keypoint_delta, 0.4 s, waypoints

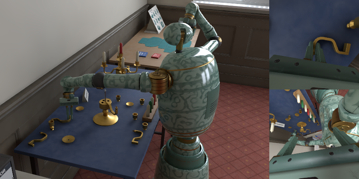R 341 545 1914, -31 76 -57, 87 -1 -49, 110. L -362 965 1519, 7 91 -40, -98 0 -19, 8. Base. Camera 985, 2 45 89, 100 -3 0

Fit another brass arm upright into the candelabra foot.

R500500500 L522431523525507521505507528 B500500500
